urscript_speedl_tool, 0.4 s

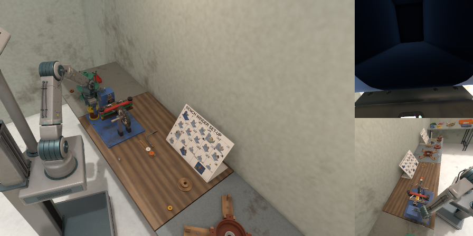R -512 1129 1242, 0 100 0, 63 0 -78, 80. Base. Camera 2033, 6 68 73, 100 -9 0

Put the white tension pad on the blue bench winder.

speedl(in_tool([-0.002, 0.002, -0.068, 0.00, 0.00, 0.00]), a=5)
rq_move(68)
set_base([0.000, 0.000, 0.000])
